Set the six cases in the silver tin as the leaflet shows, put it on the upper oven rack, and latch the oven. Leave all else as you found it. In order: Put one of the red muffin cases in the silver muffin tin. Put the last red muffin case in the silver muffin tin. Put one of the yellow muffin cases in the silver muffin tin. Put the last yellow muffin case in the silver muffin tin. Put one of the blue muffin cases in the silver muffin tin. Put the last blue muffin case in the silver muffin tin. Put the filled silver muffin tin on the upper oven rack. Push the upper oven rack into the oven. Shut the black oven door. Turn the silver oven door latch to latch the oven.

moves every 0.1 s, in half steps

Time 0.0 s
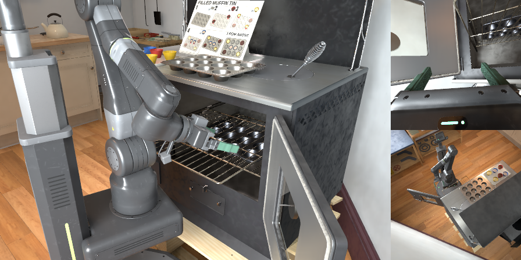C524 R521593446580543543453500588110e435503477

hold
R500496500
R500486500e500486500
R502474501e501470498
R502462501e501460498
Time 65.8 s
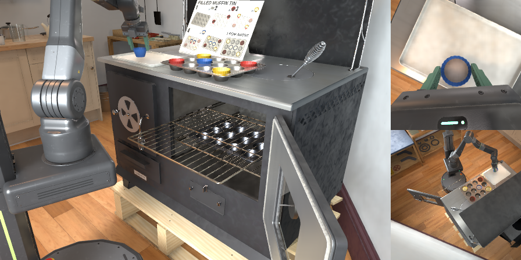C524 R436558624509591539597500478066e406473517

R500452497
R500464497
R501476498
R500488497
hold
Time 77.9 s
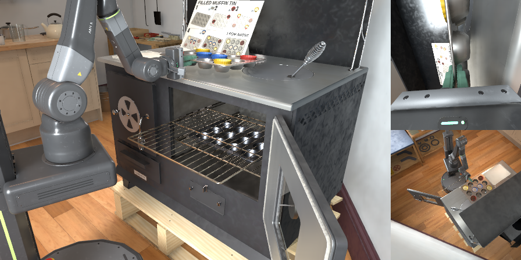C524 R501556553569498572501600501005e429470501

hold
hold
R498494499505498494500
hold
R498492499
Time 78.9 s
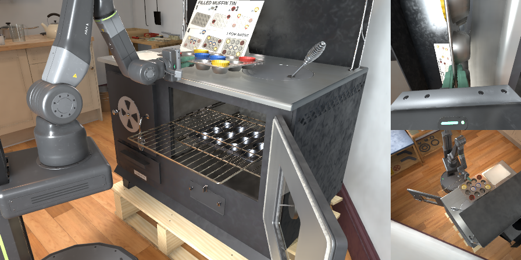C524 R497556546569497572502600503006e428471497

B461474500
B455469501
B451466501
B447463500
B444462500
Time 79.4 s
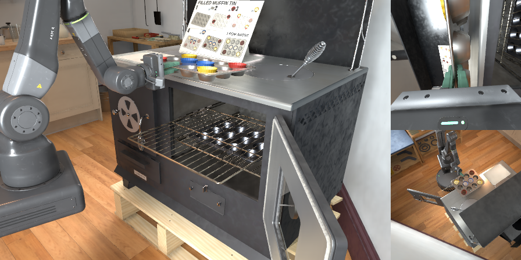C524 R484556518569497572502600503007e415471470

B444461501
B445462501
B447464500
B451467500
B457470500
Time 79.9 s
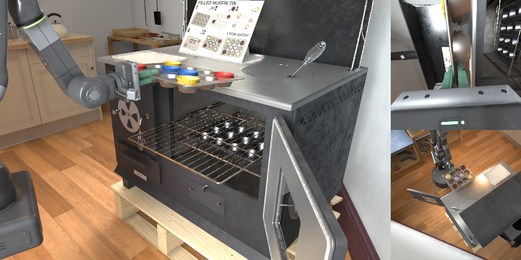C524 R469556487569497572502600503008e400471439

B463475500
B471480500
B479486500
B489492500
hold
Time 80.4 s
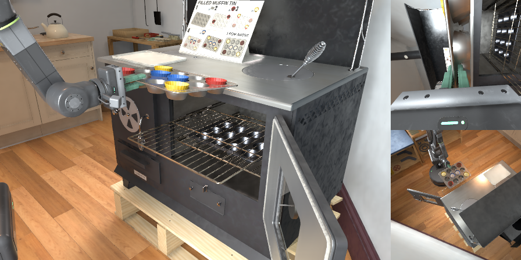C524 R463556474569496572502600503009e393471424

hold
hold
hold
hold
R497504497
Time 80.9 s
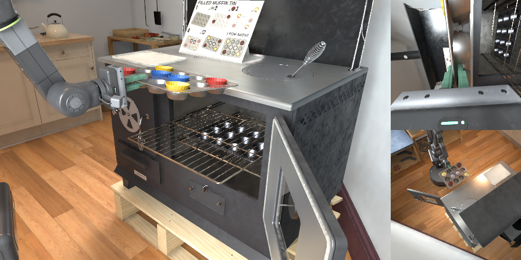C524 R464556475569497572502600503009e393471424

R498518499507500492500
R501538498509500492500
R501554498511500491500
R500570497512500489500
R500580497512500486500
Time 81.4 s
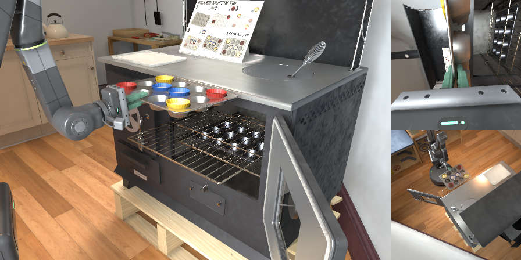C524 R464572475569491572506600507008e407483439

R501584498513502488500
R501584498513502488500
R505580504512500489500
R512576510512500489500
R524568521511500491500
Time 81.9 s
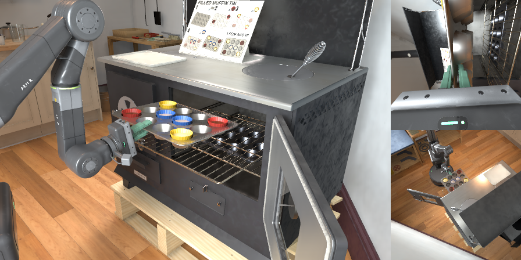C524 R466595476569483571511599512012e426514459

R532564533508500491500
R540552542507500492500
R545542546
R549528550
R551518551507500495500
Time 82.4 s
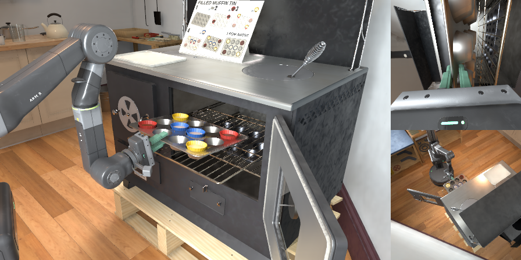C524 R478609489568481571513598514014e431529464

R548510549
R543510542503500497500
R531510532500500500500
R520512520499500502500
R509514511497500503500
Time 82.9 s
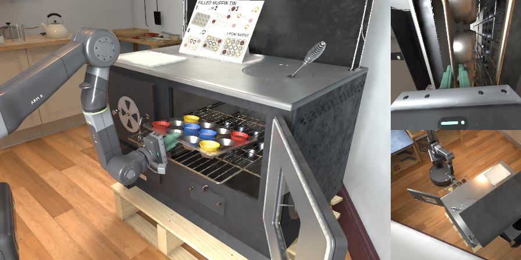C524 R487614498569485571510599511011e432531465

R506516505496500505500
R503516503496500505500
R502516501496500505500
R502514501496500505500
R502510501496500505500
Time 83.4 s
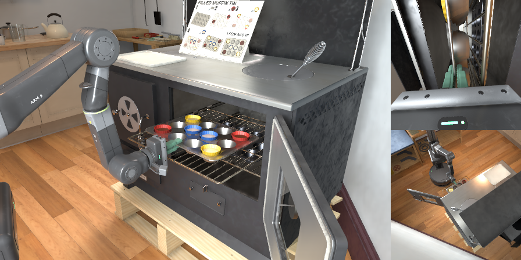C524 R487620499570496572503600503005e432531465

R503506500499500502500
R501504498496500505512
hold
R498498499
hold
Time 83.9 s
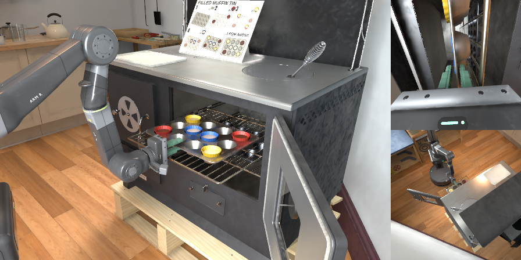C524 R488621499570500572500600500016e432530464

R498500499500500500500
hold
hold
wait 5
R492498491
R483498480
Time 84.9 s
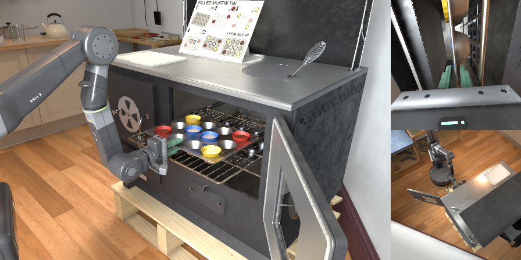C524 R487621498570500572500600500016e432530465

R469498465
R458498454
R448502444
R446508443500500500484
R457520455
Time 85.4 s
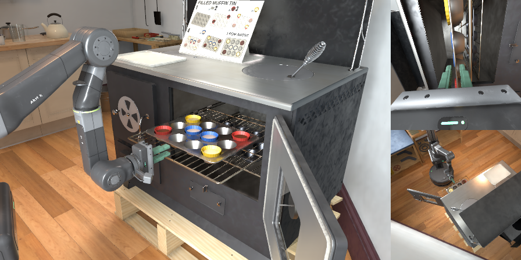C524 R476622486570500572500600500016e432532465

R472528471
R491532489
R506526505
R520516520
R528506529
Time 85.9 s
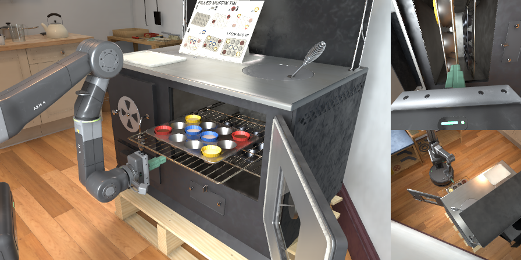C524 R475629485570500572500600500000e434540467

R537500540
R548498549
R559498561
R563498565
R563498568
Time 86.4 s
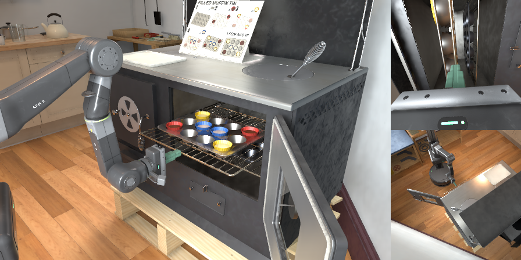C524 R488629499570500572500600500000e434538466

R563498568
R563498568
R563496568
R563496568
R563496565
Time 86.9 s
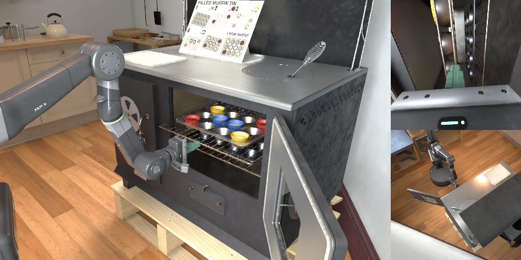C524 R505629517570500572500600500000e435542467

R559496561
R552498553
R542498544
R532498533
R521498521
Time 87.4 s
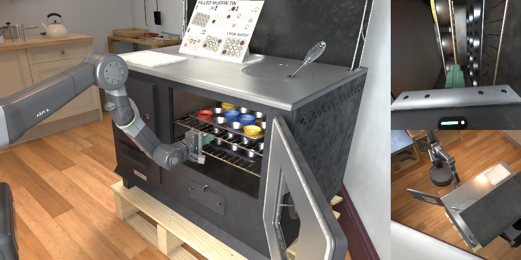C524 R518629531570500572500600500000e436549468

R515498516
R509498511
R506498505
R503498503
hold
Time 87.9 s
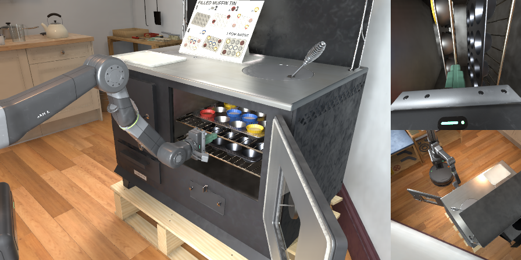C524 R521629533569500572500600500000e437550468

hold
R497496492
R487496478
R470492458
R460490439
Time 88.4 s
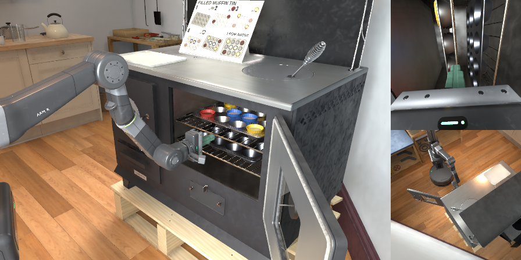C524 R517628527570500572500600500000e437547467

R466482423496502499500
R481474415490504497500
R514464410483510496500
R547460406474514496500
R569454401469514497500
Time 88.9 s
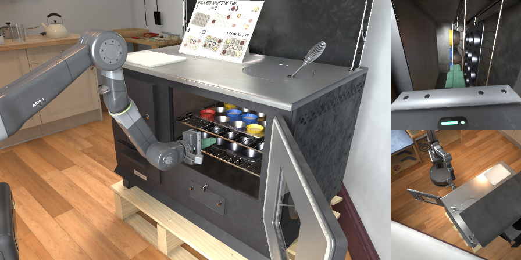C524 R520621504575509566502599484000e439532458

R579452396464514498500
R577450389462516499500
R571450384463514500500
R559450379463512503500
R550450374463512503500
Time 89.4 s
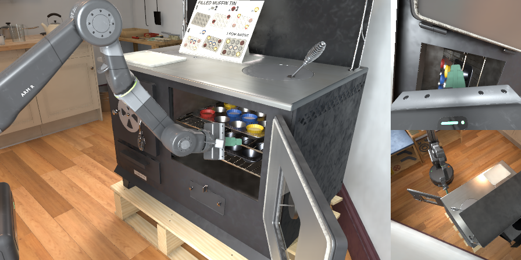C524 R538608474582529550497588452000e443513438

R541448372464512506500
R533450370465510507500
R523450366465508507500
R514452364467508508500
R504450366467508511500
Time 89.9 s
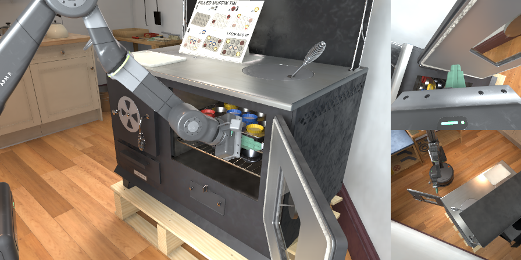C524 R545595438582548531488568428000e439497419

R494450366468506512500
R483450367470504514500
R476452366470504514500
R466452368471502515500
R459452370473502516500
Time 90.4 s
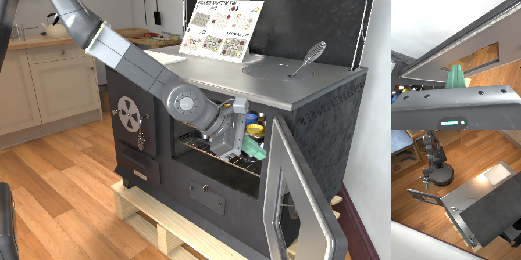C524 R538583403576564512478543413000e427483403

R452450372474500518500
R451452379476500519500
R470460400477498520500
R500470423479494519500
R546482450483490517500
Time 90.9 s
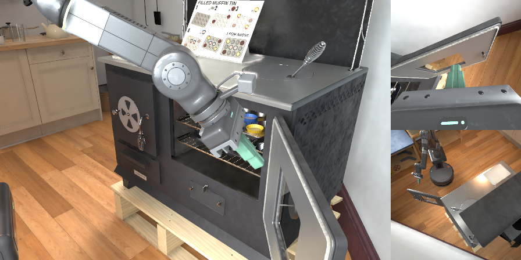C524 R532572377563577501476520405000e418476392

R583492471484486515500
R610502486484484515500
R614508493484480515500
R607516495485478514500
R592522494487480512500
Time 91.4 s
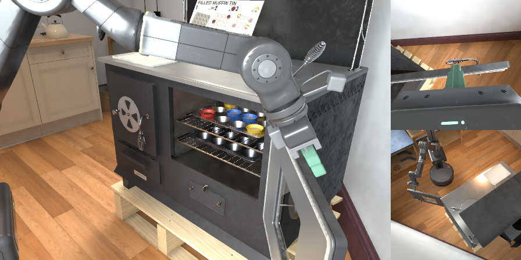C524 R560575373551586499491505401000e441494390

R566534496491484511500
R544544498493486508500
R524550500
R508550499
R500538500
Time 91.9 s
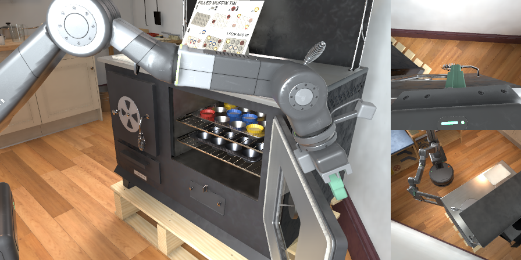C524 R569588372547588500499500400000e454510390

R497524500
hold
hold
R499498502
hold
R496498502
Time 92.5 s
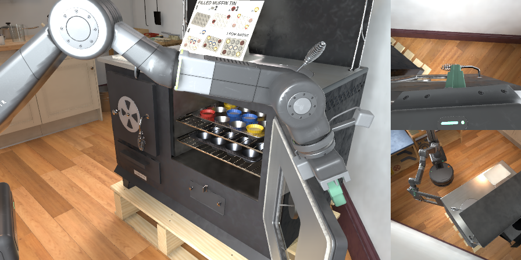C524 R569590372547588500499500400000e455511390

R492496501
R486496501
R473498503500498500500
R457498508
R434496509499498502500
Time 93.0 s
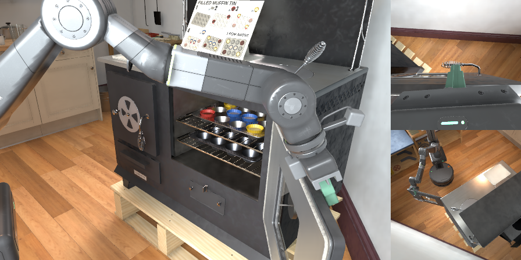C524 R565590372547588500499500400000e451506390

R412498514
R397498519500498503500
R388500525500496503500
R385500533500494503500
R384500540499492504500
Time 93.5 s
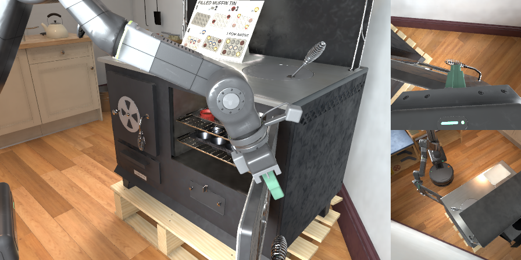C524 R538590378546589501503500400000e435488392

R386500547499490504500
R389498552500490503500
R394498559500488503500
R396498566499484504500
R401500573499482504500
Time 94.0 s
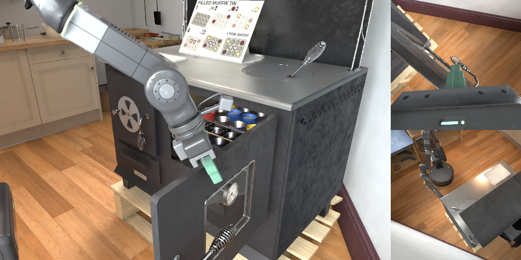C524 R510590393542590505514500401000e416475398

R404498578500480503500
R410498583500478503500
R414498587502476501500
R419500594502476501500
R424498598500474500500
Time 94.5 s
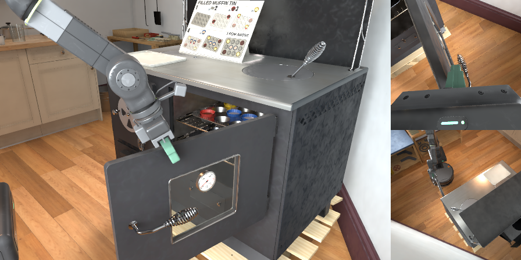C524 R487590416539591514533500406000e401469404

R431498602501472498500
R438498605503470497500
R446500612503470497500
R451500616501470498500
R458498617503470500500
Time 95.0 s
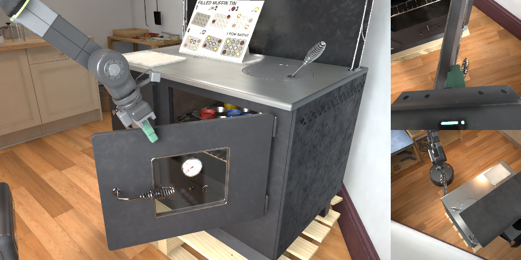C524 R471590445536590524557499418000e393467411

R466498619504472498500
R474498620503472497500
R481498621502472494500
R486498620502468491500
R492498620503464487500
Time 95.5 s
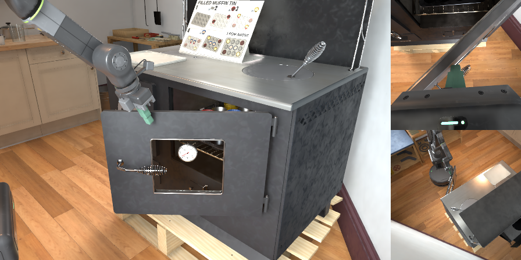C524 R465590477532589534577497436000e393471423

R499500618503462484500
R504500615503462481500
R510502608503464479500
R514504604503466479500
R517506594501470480500
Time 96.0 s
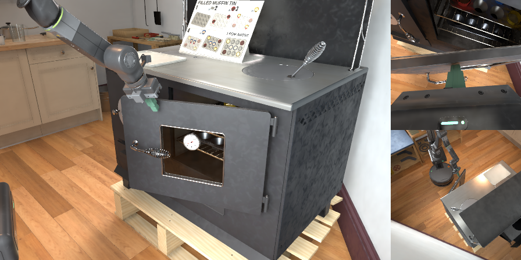C524 R467591507533583546592483464000e397478437

R521506586503474481500
R521506576502478483500
R521504568500480484500
R522502561502482486500
R524502555500486487500
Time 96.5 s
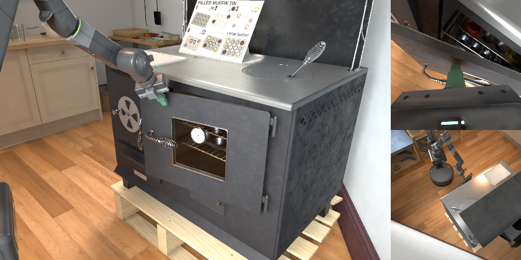C524 R473593528535577553594469484000e402487448

R522504548500488487500
R520502544501488490500
R520500535502490491500
R518500528501492493500
R513500525501494493500
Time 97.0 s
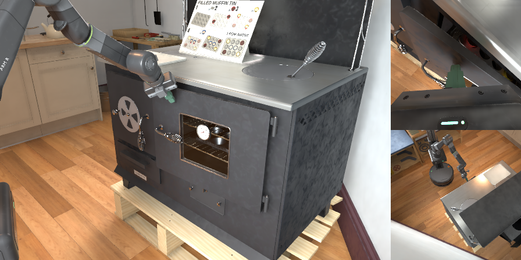C524 R479594539536574556592461493000e405493455

R511500520500496494500
R510500516500496494500
R510500513
R509500511500498497500
R508498509500498497500
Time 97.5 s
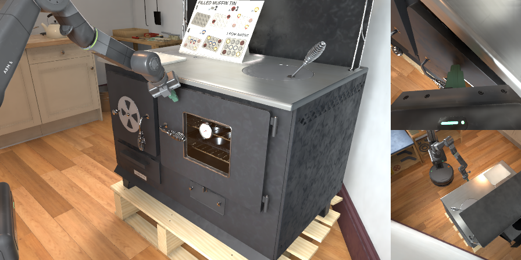C524 R482595544537573557590457496000e407497458

R506498508
R505498507501498498500
R505498504
R502498501
hold
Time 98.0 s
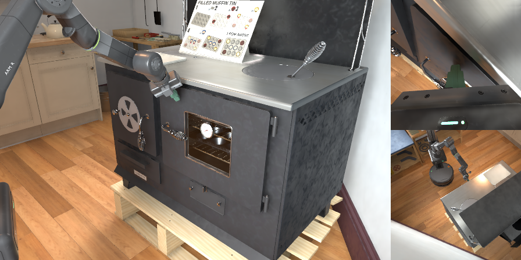C524 R483595545537573558590456497000e408498459

hold
R495500493
R486504485501498498500
R474510472
R468518464502496494500
R472530465507492485500
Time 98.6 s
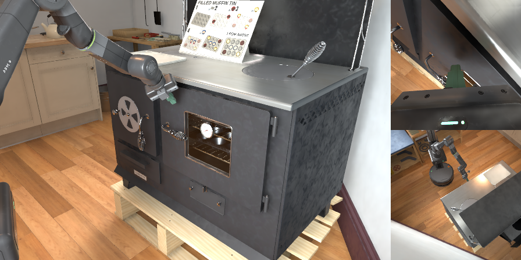C524 R479597541538571559589454499000e406495457

R479542472512486476540
R493550478513482466540
R501552480514482456540
R502546476515484452540
R499538467515486449540
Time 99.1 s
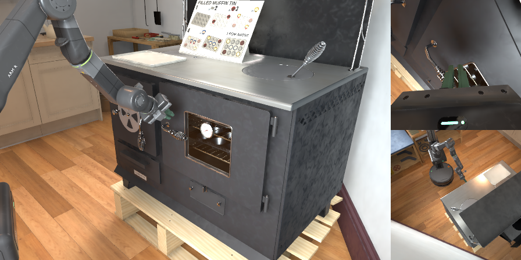C524 R477610535548550572569428504019e409502462

R496528462513488445540
R493526459511492444521
R497532466509498444500
R503540479506504444500
R508548491503510450500
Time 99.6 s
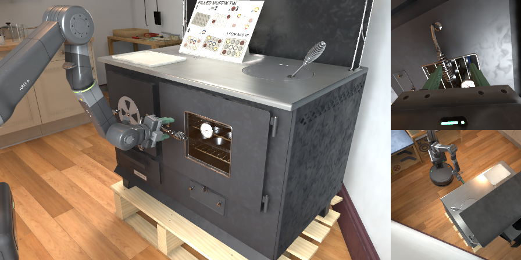C524 R476619526561517577525403501060e415520472

R508552497501512456500
R507540498500512469500
R503526497501508480500
R500510497501504490500
hold
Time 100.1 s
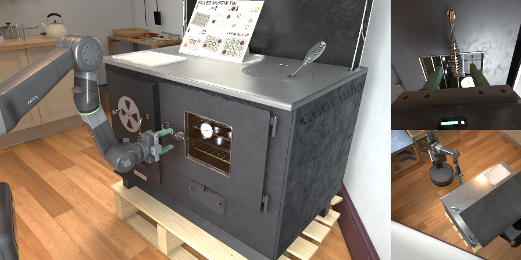C524 R478629526569500572500400500060e416538480

hold
hold
R506498502
R511498509
R518498518
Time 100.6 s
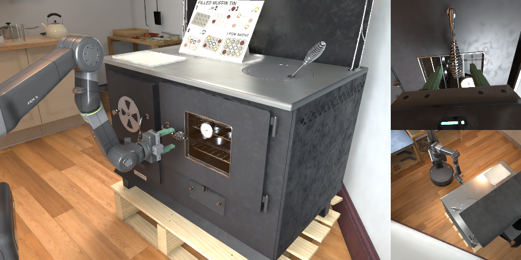C524 R479629528569500572500400500060e417538480

R526496525
R531498529
R531498529
R523498522
R514496512500500500469
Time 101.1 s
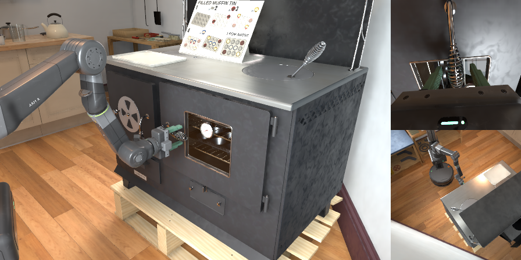C524 R486629535569500572500400500060e419540479

R505496504
hold
hold
hold
hold
R500498500502500501492
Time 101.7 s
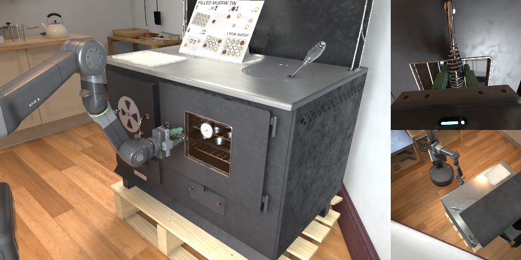C524 R487629535569500572500400500035e419540479

R500502500505500504500
R500510500509500508500
R500522503517500517500
R499534507525500526500
R495544509531500532500
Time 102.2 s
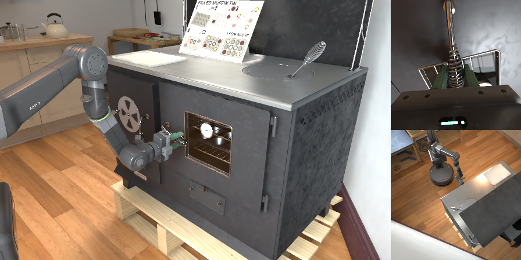C524 R486634536570500572515402485035e419545480

R491548513535500536500
R487548518536500538500
R483546520536498538500
R479544524536498538500
R477542527536500538500
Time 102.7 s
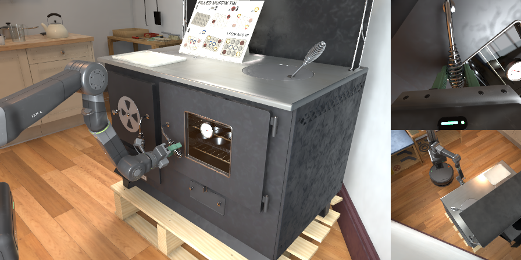C524 R482647540570500572546424455035e417557484

R474538530536500538500
R470534532537498537500
R469528534537498537500
R466524537536498538500
R466518537534500537500
